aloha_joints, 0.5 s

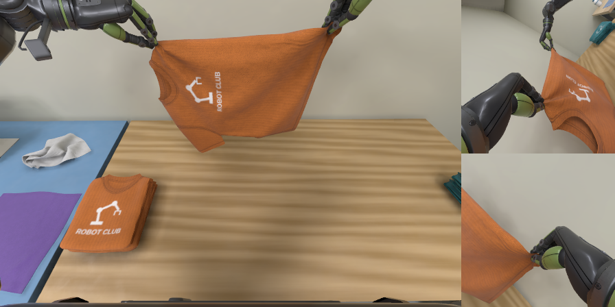R joints 119 57 -91 96 86 -51 24, 582 -226 463, 43 17 -89, 82 34 46, 0, tips 16 40 125, 24 51 126, 3 47 125, -13 47 121, -27 49 109. L joints 92 55 -67 82 135 -53 -66, 577 187 432, 50 -47 -73, -6 82 -57, 0, tips 13 -38 125, 18 -50 125, 3 -48 126, -12 -47 121, -27 -49 109. Torso joints 426. Base. Head 0 50. Camera 100 0 591, 64 0 -77, 0 -100 0
[1.609, 0.963, -1.169, 1.430, 2.348, -0.918, -1.161, 0.00, 0.013, -0.038, 0.125, 0.018, -0.050, 0.125, 0.003, -0.048, 0.126, -0.012, -0.047, 0.121, -0.027, -0.049, 0.109, 2.085, 1.002, -1.589, 1.679, 1.494, -0.891, 0.412, 0.00, 0.016, 0.040, 0.125, 0.024, 0.051, 0.126, 0.003, 0.047, 0.125, -0.013, 0.047, 0.121, -0.027, 0.049, 0.109, 0.426, 0.000, 0.000, 0.000, 0.000, 0.873]

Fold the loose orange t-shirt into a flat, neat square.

[1.621, 0.948, -1.155, 1.407, 2.345, -0.923, -1.158, 0.00, 0.018, -0.067, 0.112, 0.020, -0.034, 0.119, 0.005, -0.040, 0.121, -0.012, -0.047, 0.121, -0.027, -0.049, 0.109, 2.092, 0.985, -1.571, 1.641, 1.515, -0.901, 0.381, 0.00, 0.019, 0.069, 0.112, 0.019, 0.034, 0.118, 0.004, 0.041, 0.121, -0.013, 0.048, 0.122, -0.027, 0.049, 0.109, 0.426, 0.000, 0.000, 0.000, 0.002, 0.873]
